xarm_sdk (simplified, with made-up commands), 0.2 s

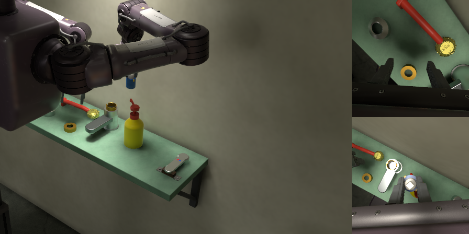R 508 -66 277, 34 21 -91, 54 -84 0, 21. L 449 171 99, 0 15 -99, 69 -72 -11, 64. Base. Camera -604 -906 971, 74 42 -53, 55 -83 9
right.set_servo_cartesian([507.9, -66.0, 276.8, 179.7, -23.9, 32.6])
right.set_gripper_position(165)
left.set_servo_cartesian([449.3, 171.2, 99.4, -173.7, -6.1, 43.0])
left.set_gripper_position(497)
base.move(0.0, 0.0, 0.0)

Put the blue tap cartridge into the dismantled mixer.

right.set_servo_cartesian([512.1, -27.9, 243.8, 180.2, -24.2, 40.3])
right.set_gripper_position(83)
left.set_servo_cartesian([434.4, 163.3, 91.7, -175.6, -4.0, 64.7])
base.move(-0.1, 0.0, 0.0)
